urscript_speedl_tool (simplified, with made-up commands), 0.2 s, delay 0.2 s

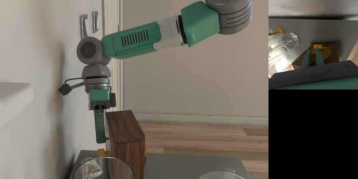R -80 343 545, 10 90 -42, -22 43 87, 15. Camera 1300, 1 36 93, 100 -2 0

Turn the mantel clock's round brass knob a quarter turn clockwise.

speedl(in_tool([0.000, 0.000, 0.000, 0.00, 0.00, 0.00]), a=5)
rq_move(187)
